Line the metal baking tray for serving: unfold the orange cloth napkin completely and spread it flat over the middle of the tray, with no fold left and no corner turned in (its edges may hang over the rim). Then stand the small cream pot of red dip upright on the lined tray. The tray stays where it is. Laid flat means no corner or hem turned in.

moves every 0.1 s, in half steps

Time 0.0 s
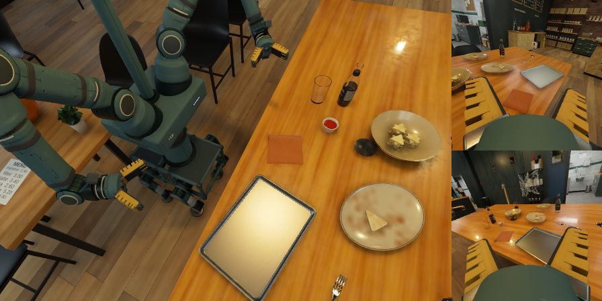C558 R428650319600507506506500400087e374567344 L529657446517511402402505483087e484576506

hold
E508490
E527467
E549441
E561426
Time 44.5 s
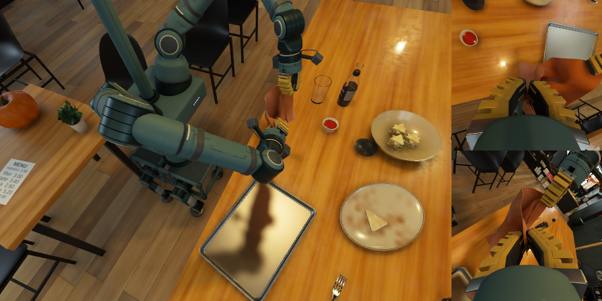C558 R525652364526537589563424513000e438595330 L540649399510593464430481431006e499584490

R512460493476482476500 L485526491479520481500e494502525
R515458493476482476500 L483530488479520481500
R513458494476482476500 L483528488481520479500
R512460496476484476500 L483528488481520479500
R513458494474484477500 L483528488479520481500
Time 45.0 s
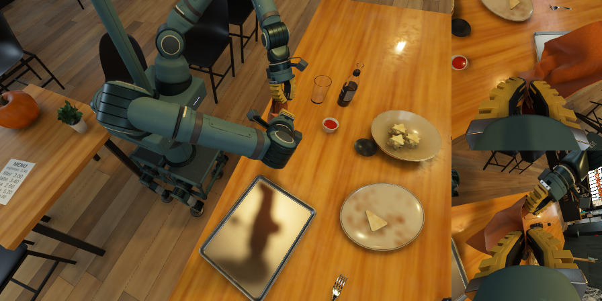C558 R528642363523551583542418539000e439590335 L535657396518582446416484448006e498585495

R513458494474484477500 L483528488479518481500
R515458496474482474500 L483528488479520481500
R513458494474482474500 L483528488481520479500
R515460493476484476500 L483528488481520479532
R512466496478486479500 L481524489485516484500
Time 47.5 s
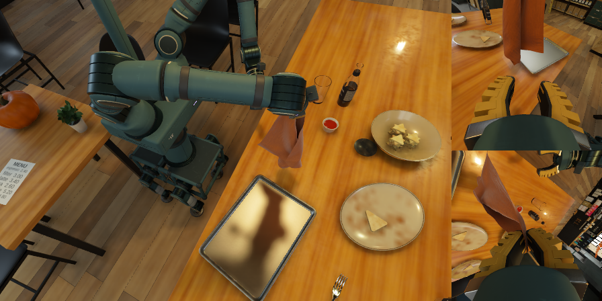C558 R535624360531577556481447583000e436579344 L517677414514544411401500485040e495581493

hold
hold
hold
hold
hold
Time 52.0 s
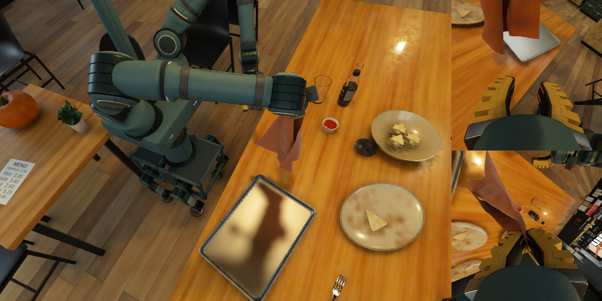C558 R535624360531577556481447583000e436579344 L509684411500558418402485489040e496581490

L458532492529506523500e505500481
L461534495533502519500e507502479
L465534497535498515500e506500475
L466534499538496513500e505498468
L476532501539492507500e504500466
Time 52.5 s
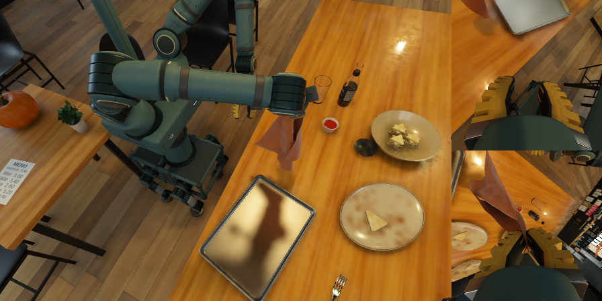C558 R535624360531577556481447583000e436579344 L499692410489579440405474482040e498581483

L486530501538488500500e504500463
L494526499536482494500e505500461
L501522494534478488500e505502458
L510516487528474480500e505504455
L516512482521472475500e505506452
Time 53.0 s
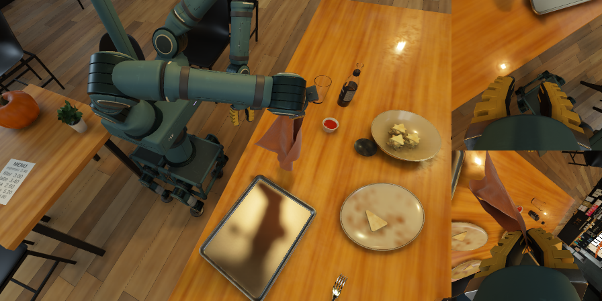C558 R535624360531577556481447583000e436579344 L499698409507593464409491460040e499582473

L522502473512472470500e504506451
L523494464502472468500e503508452
L521488455494472467500e503510449
L519482449487472467500e503512449
L513476446479474471500e501512450
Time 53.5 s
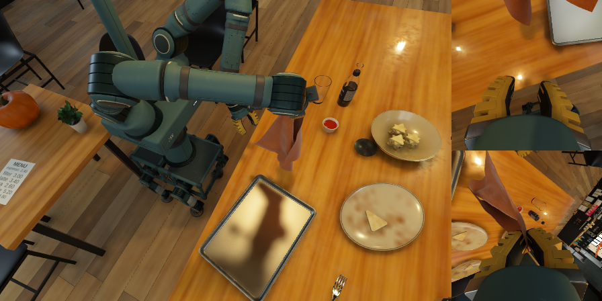C558 R535624360531577556481447583000e436579344 L504696398540586468422513438040e500584460

L506474444473476473500e501514450
L501474443470480475500e501518450
L496474444470484478500e500518452
L491476451471486482500e499518457
L488478456470488485500e499518460
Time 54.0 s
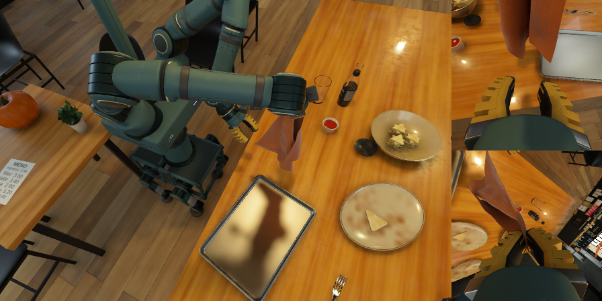C558 R535624360531577556481447583000e436579344 L504689384561566456436509424040e500588448

L489482463473492488500e498516466
L490486472478494492500e499512473
L491488479485496494500e499510480
L492492486489498496500e500506487
L497496492
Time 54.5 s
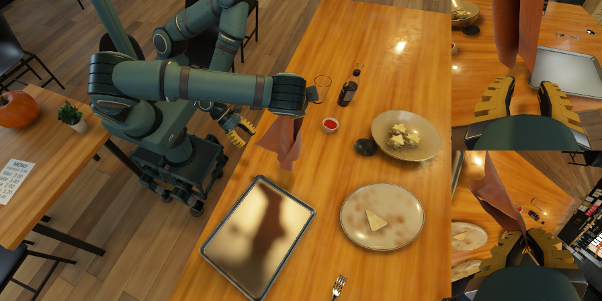C558 R535624360531577556481447583000e436579344 L501686378567554449439500421040e500591442

hold
hold
L506498495500500500505
L511498488
L521496481
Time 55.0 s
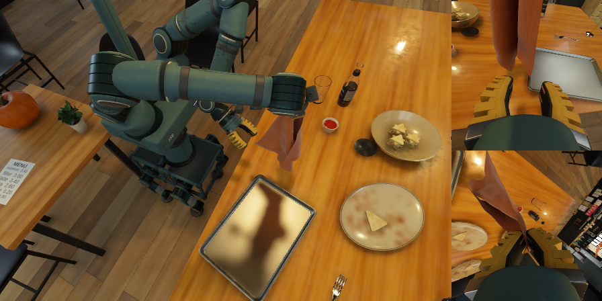C558 R535624360531577556481447583000e436580344 L503685376567554449439500421046e500591442

L529496475
L535494470
L532496469
L524496476
L516498485
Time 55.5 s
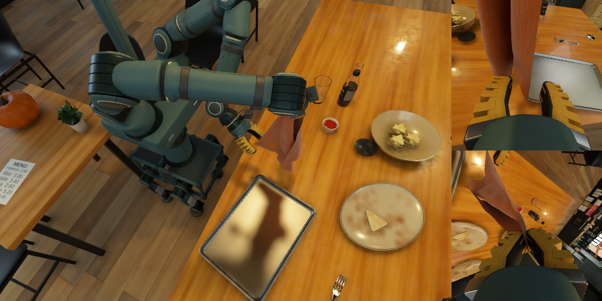C558 R535624360531577556481447583000e436580344 L511684369567554449439500421046e500591442

L508498494
hold
hold
L500500500500500500460
L500500500500500500460
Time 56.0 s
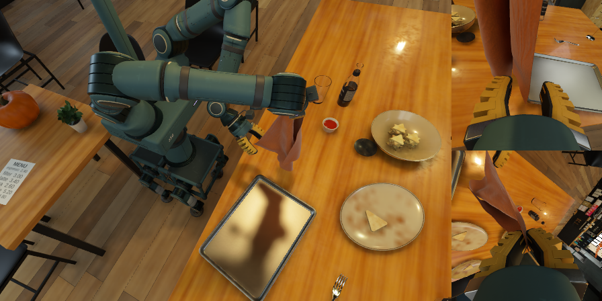C558 R535624360531577556481447583000e436580344 L511684369567554449439500421046e500591442

L500500500500500500460
hold
L500500500500500500460
L500500500500500500477
hold
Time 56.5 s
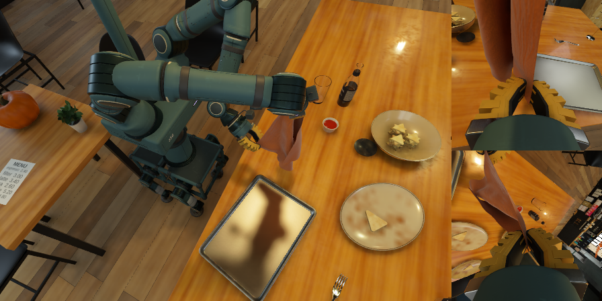C558 R535624360531577556481447583000e436580344 L511684369567554449439500421004e500591442

hold
hold
hold
R499500498
R499500496501502502500 L500498500
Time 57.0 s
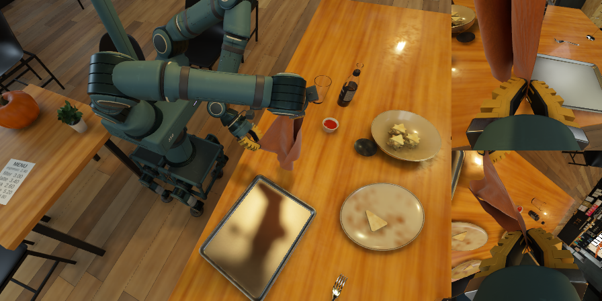C558 R535624360531577556481447583000e436580344 L511684369567554449439500421000e500591442

R497500492503504500500 L503496500502502499500
R494502487503508500500 L504490499503504498500
R492502481506512501500 L506486501505506496500
R492500473508518501500 L507482502505508493500
R489502467508522501500 L511478504507510492500
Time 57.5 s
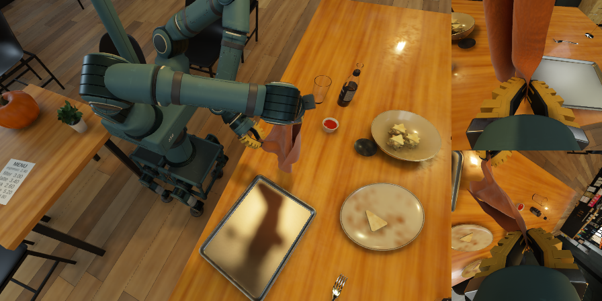C558 R533624356536574556491443581000e433579343 L513681369566554448435505424000e499589444

R485502461511524501500 L512474503508512491500
R484502457512528503500 L514470502510512490500
R481504451514532502500 L516468500508514488500
R480504449514534502500 L518464503510516487500
R479504445515536503500 L519462505510516487500
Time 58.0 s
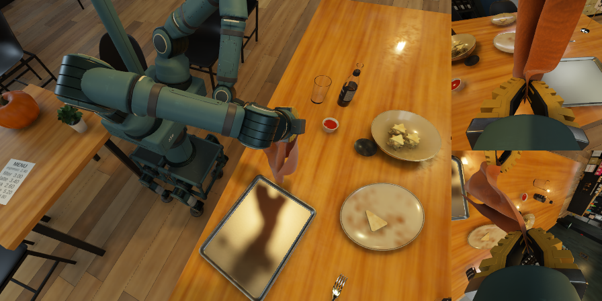C558 R529625343550568553513434574000e425576340 L517673370565552444428518433000e496583449

R480502447515536503500 L517462502510516487500
R481506444517536502500 L520464499510516487500
R481506444516536500500 L520466497511516488500
R482510442514536502500 L521468491513518487500
R484510441514534502500 L522472483512518486500
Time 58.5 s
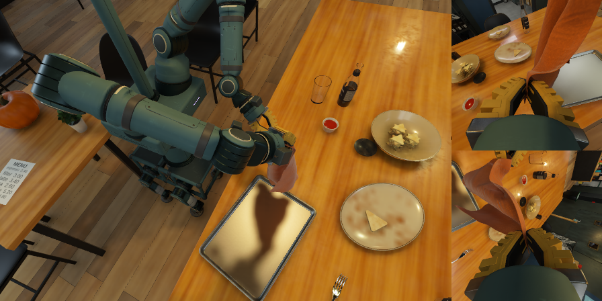C558 R524627329565563543535425556000e417574338 L522664369562550439422533448000e491576454

R486514437515534503500 L527476473512518486500
R488518430515536503500 L531480465513520484500
R491520431515536503500 L531482455513520484500
R490522429517536502500 L533484448513520484500
R491526425517538502500 L537486440513522484500
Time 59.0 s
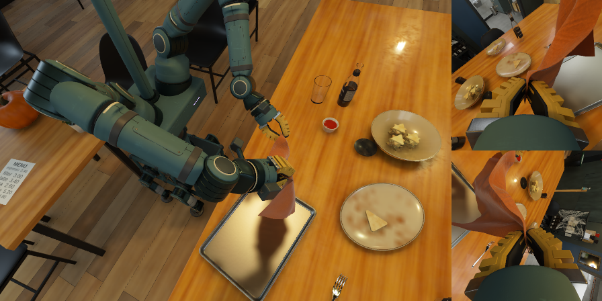C558 R521631311575559530551419530000e414576335 L530659358557549435420549466000e490577451

R492530422514538502500 L539490433513522482500
R496530424514536502500 L539492430513522482500
R495530423515536503500 L540492428515522483500
R495530423515536503500 L538492429515522483500
R495528423514536502500 L538492429513522482500
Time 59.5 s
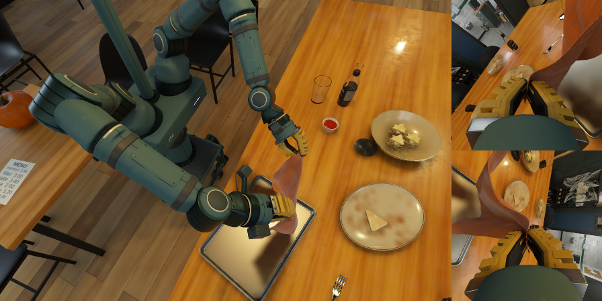C558 R519639291581558512558419501000e415580330 L540657340552550430424564489000e490582439

R493528424514536502500 L539492430513522482500
R493530421516536500500 L541492429515520483500
R493530421517536502500 L540492428513520484500
R493530421515536503500 L538492426512522483500
R496526431514534502500 L537494435512520483500
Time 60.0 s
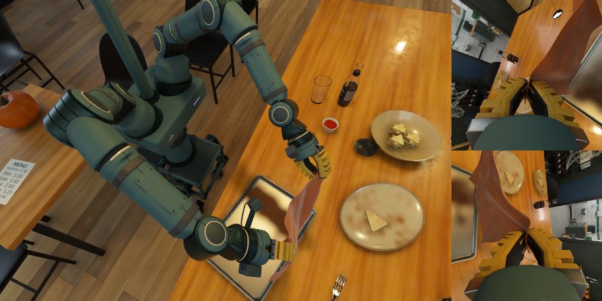C558 R518647271581559494555422471000e419586326 L551655321545551427435575512000e488591423

R496526437511532501500 L535494441513518484500
R495522443511526501500 L529494449510516487500
R495518448510522503500 L525496454508514488500
R498516458508520501500 L523496464508512491500
R498512468506516501500 L516496469507510492500
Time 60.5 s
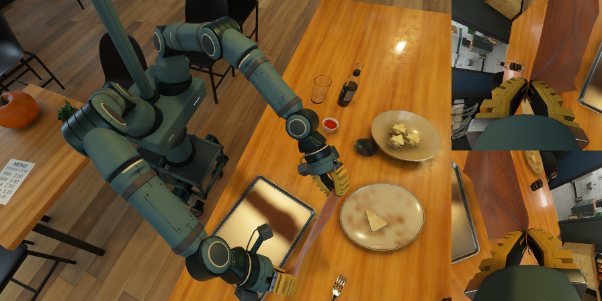C558 R517652258577561483548426453000e424592324 L557654309541554426445579527000e487605410

R497508477503512500500 L511496478503506495500
R499504486503508500500 L507500487502504496500
R499504493 L505500493
hold
L500498500
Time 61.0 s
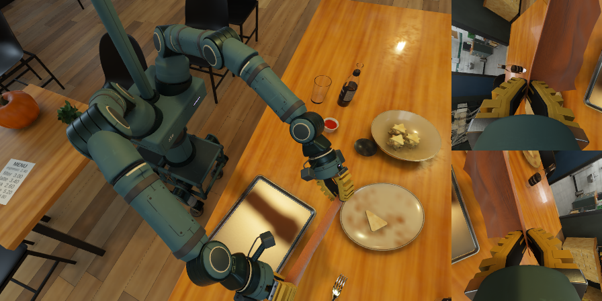C558 R517653255577561481546427450000e426594323 L559653306540554426448580530000e487611407

hold
hold
hold
hold
hold
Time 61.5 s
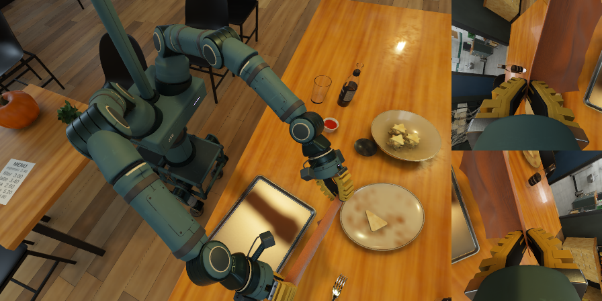C558 R516653255577561481546427450000e426594323 L559653306540553426448580529000e487611407

hold
hold
hold
hold
hold
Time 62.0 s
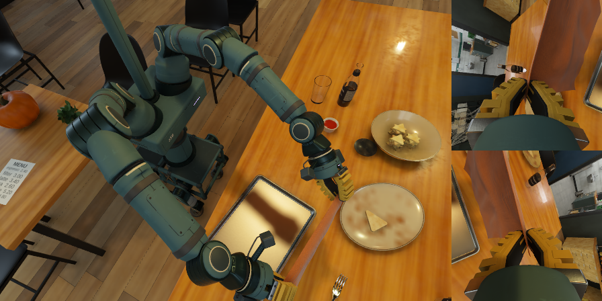C558 R516653255577561481546427450000e426594323 L559653306540553426448580529000e487611407

hold
hold
hold
hold
R500506500 L500506500501500502500
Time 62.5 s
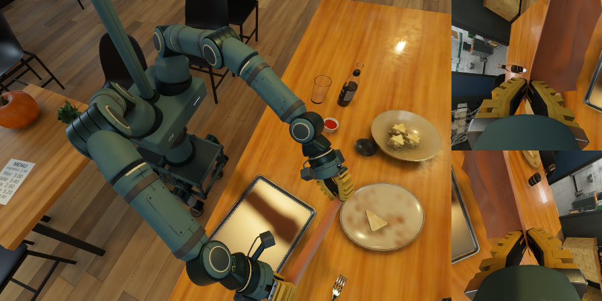C558 R516653255577561481546427450000e426594323 L559653306540553426448580529000e487611407

R498514501 L498514501502500503500
R495528504 L495528504504500505500
R489536506 L491538507505502506500
R484544512 L484546512506502508500
R478546517 L479546519506502508500
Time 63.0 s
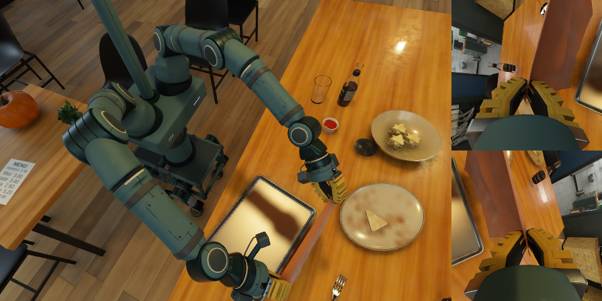C558 R514662257576561481546427450000e424595321 L556662308537559428444576533000e488612407

R470546524 L471546525
R466544527 L467544529502500506500
R461546531 L462546533
R458550534 L461548534
R455552536 L455552536
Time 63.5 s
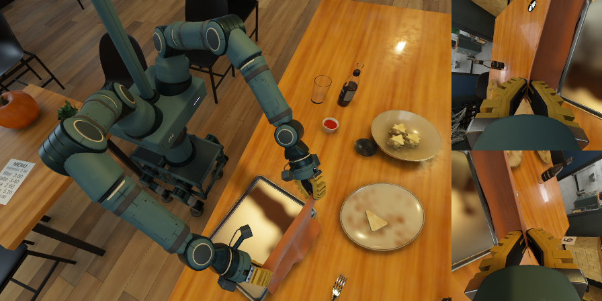C558 R505674265576561480546427450000e413596317 L547674316535561429442574534000e490605414

R453550537499500498500 L454552539
R451552539 L453550540500502500500
R450556540500498497500 L451554541499502498500e530498535
R451554539500498497500 L451552539e526504530
R451552539 L451552539
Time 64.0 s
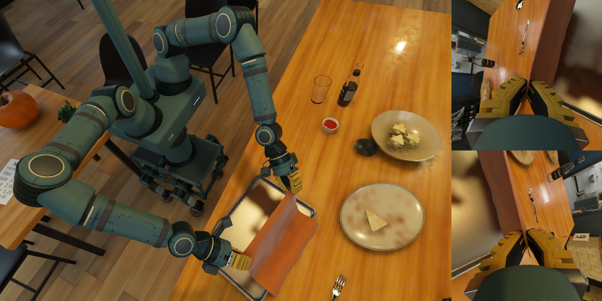C558 R492688275577560480545426451000e389610307 L534688326535560428443575534000e497603422

R450552540499500498500 L453552540500500500500
R453546537498500497500 L454548539
R455546536 L456548538
R456544535 L456546535
R459542535 L459542535
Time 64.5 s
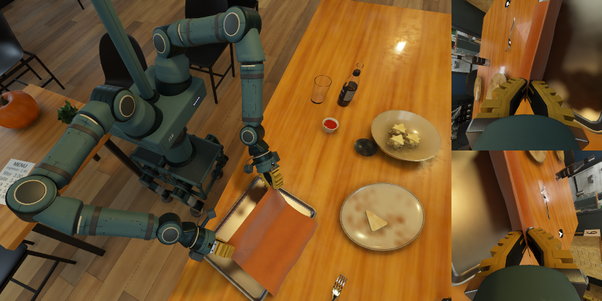C558 R480699284578559480544425451000e369631304 L522700336535560428443575534000e502607427

R461538531501500502500 L461538534
R461540531 L461538534501500502500
R459540532501500502500 L461540534
R459540532501500502500 L459538532501500502500
R459536532502500503500 L459538532501500502500
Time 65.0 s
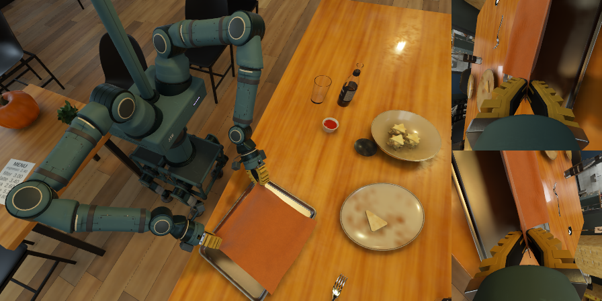C558 R470710293577560480545426451000e357643307 L512710344535561428442574535000e505611429

R466532527 L467532529501500502500
R471528525 L471528525
R478522517 L478522517501500502500e499508493
R486514511 L486514511
R491508505 L494506505
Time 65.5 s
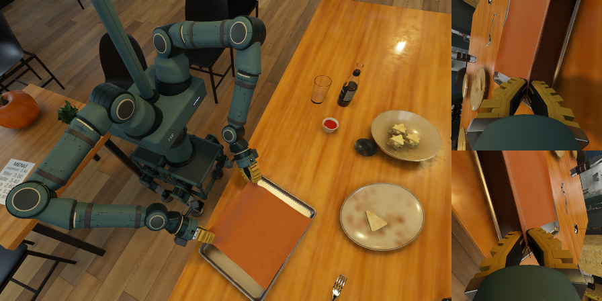C558 R464715298577561480546427450000e351649310 L506715349534561429441573535000e506615428

hold
R500500500
hold
R500500500501500502523 L500500500500500500523
hold
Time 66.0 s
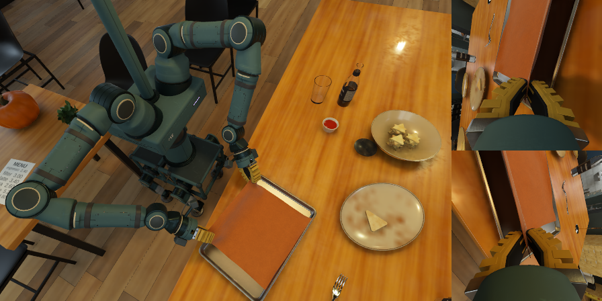C558 R464715298576562481546427450000e350648310 L506715349534561429441573535000e506615428

R500500500500500500500
hold
hold
hold
hold
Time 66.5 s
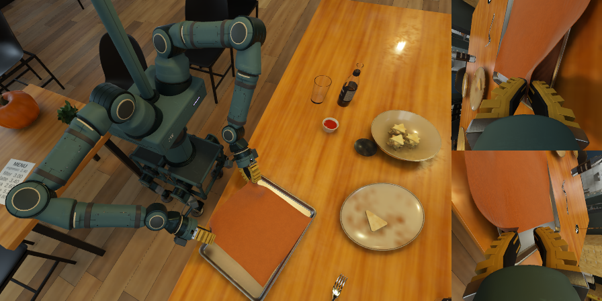C558 R464715298576561481546427450025e350648310 L506715350534561429441573535010e506615428

hold
hold
hold
hold
hold
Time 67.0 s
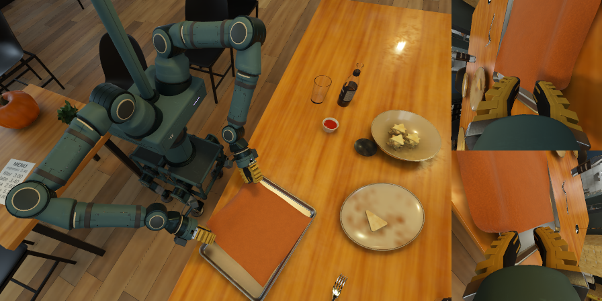C558 R464715298576561481546427450025e350648310 L506715350534561429441573535025e506615428

R498498501 L498498501
R497498502 L498498504
R494496502 L497496505
R487494506 L492494512
R477490510 L487490518
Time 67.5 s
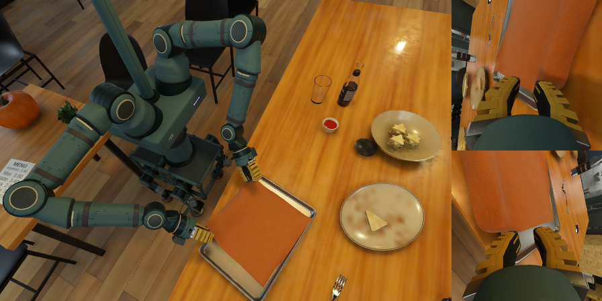C558 R462714299576562481546427450025e349648311 L505714351534561429441573535025e506614429

R467486516 L480486529500498500500
R461482518e462486523 L473482537500498503500
R460482517 L475480536498496507500
R463480514 L479480532495492509500
R473480511 L486480524490486516500
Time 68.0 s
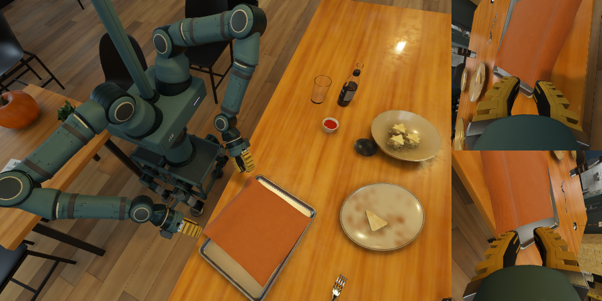C558 R452710303576562481546427450025e340643316 L499710360534561429436571530025e507609434

R483480508 L490482516487480523500
R491482505 L495482509487478526500
R491482502 L495482507486478527500
R493482501 L497482505486478527500
R494482502 L498482507486476527500
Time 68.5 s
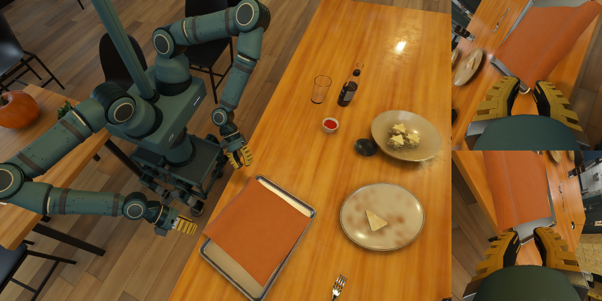C558 R450705304576561481546427450025e337637319 L497705362534560428417556508025e511610441

R494482502 L498482507486476527500
R494482502 L497482505486478527500
R494482502 L497482505484478528500
R494482502 L497482505486478527500
R493482501 L497482505486478527500
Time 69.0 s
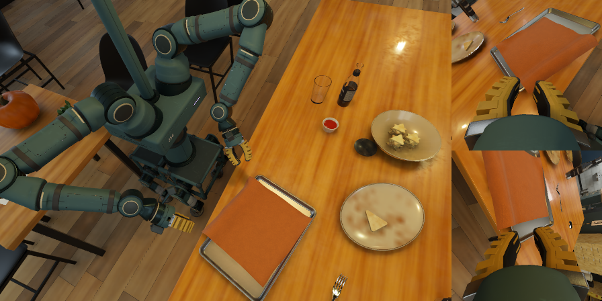C558 R448700304576561481546427450025e336631320 L496700364534559427407534484025e514613449

R493482501 L497480505486476527500
R492482503 L496484508486476527500
R492482503 L496482508486478527500
R494484502 L498484507486480524500
R496486501 L498486504486482521500
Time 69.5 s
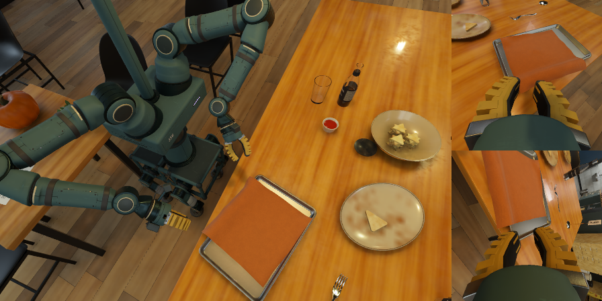C558 R446696305576561481546427450025e335625322 L496695366535558427408509462025e517616456

R496488501 L497490502491486517500
R497492500 L498492501494490512500
R498496501 L498496501497494505500
L500500500
R500500500
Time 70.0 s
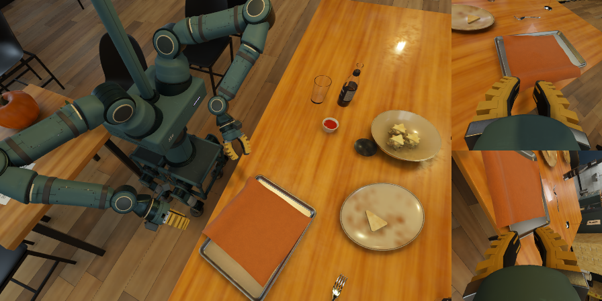C558 R446694305576561481546427450025e335623323 L495694366536558427410500456025e518618458

hold
L500500500500500500540
L507500505500498500540
L518502513500496500540
L537504527500490500540
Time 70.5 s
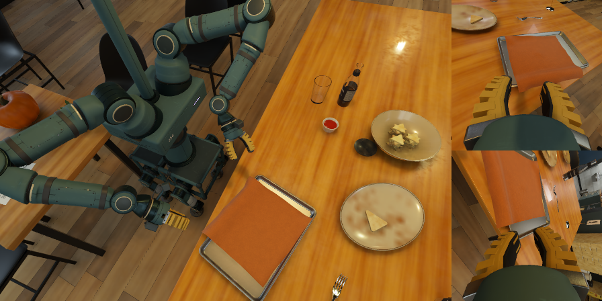C558 R446694305577561481546427450025e335623323 L498694368537557427411500454060e518618460

L555506540500484500539
L571508554500478500500e504492553
L585508565500472500500e502490560
L593508569500470500500e500492561
L596508569500470500500e497494561
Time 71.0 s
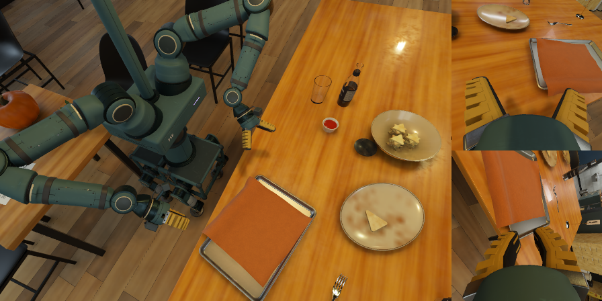C558 R446694305577561481546427450025e335623323 L518696383552558437423500436087e519616473

L592510567500472500500
L592510570500472500500
L593510569500472500500
L590510569500472500500
L591512566502472499500
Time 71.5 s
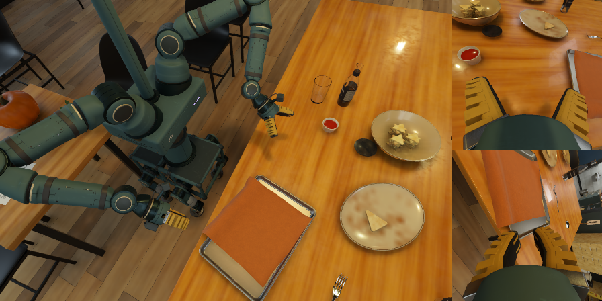C558 R446694305577561481546427450025e335623323 L542699400566558452441500419087e518616487

L593514566502472499500
L594520563500474500500
L594526561500476500500
L593534556500480500500
L594536553500480500500
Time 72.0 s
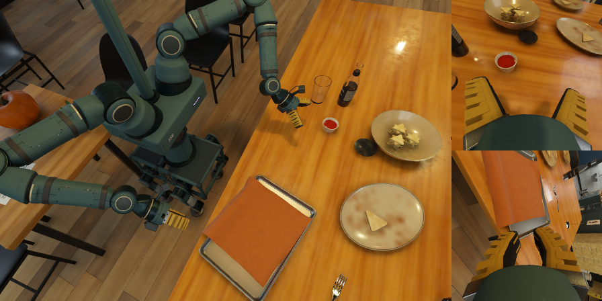C558 R446694305577561481546427450025e335623323 L566705416575558467459500409087e517620494

L585534550500482500500
L576530544500484500500
L557524534499488498500
L539516523499492498500
L519508511
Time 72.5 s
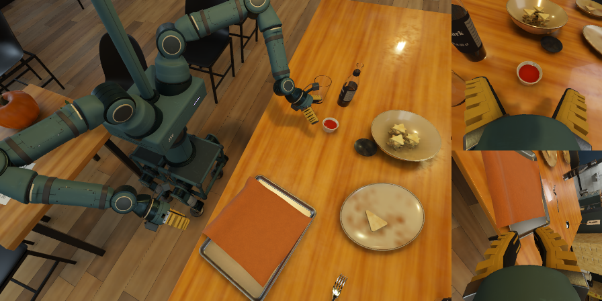C558 R446694305576561481546427450025e335623323 L582712425578557475470500405087e519627495

L507502502
hold
hold
L505506496
L512514493
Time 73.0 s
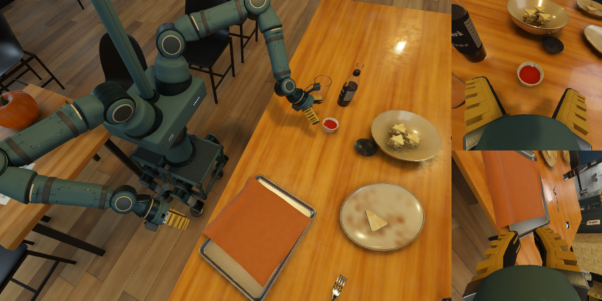C558 R446694305577561481546427450025e335623323 L583713425578557475470500405087e519628495

L523528487
L530536484
L536544481
L538542480
L536538481
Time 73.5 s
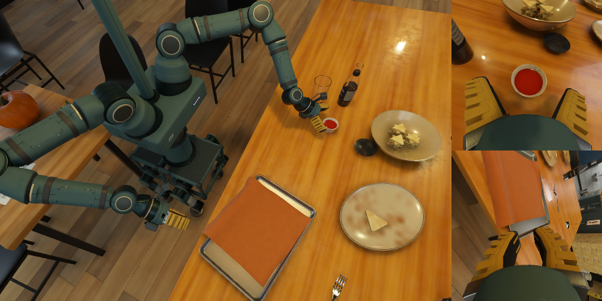C558 R446694305576561481546427450025e335623323 L591722420578557475470500405087e521638489

L532528485
L527522489
L522514493
L518512496
L513506497
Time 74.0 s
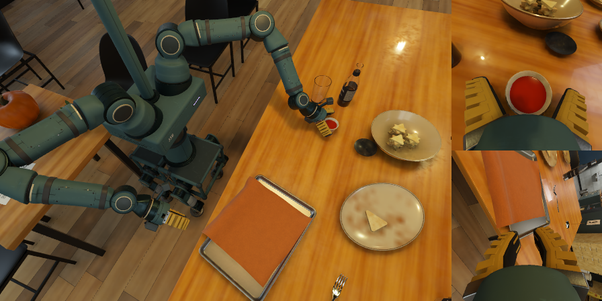C558 R446694305576561481546427450025e335623323 L598727418578557475470500405087e522645483

hold
hold
hold
L500500500500500500472
hold
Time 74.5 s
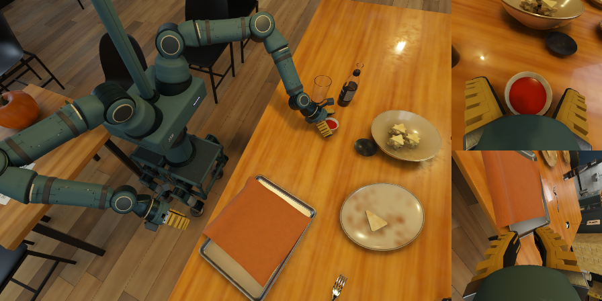C558 R446694305576561481546427450025e335623323 L598727418578557475470500405087e522645483

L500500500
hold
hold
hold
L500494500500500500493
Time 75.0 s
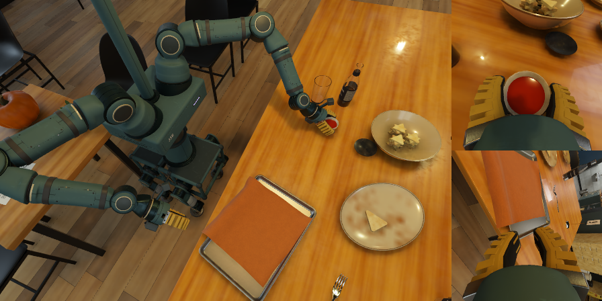C558 R446694305577561481546427450025e335623323 L598727418578557475470500405063e522645483

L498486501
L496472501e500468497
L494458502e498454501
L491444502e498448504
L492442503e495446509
